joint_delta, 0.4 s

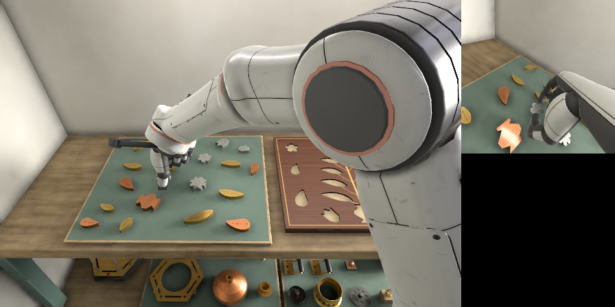R joints -54 26 102 -43 23 65, 480 547 37, -7 19 -98, 95 33 -1, 17, tips 24 39 155, 25 93 157, 9 61 91, -14 58 81, -31 59 73. Torso joints 377. Base. Camera -35 213 605, 74 19 -65, 22 -97 -4

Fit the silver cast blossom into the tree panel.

R515483513474521534486t501516494i502485494m500502498r499503498l500500499 B500500500
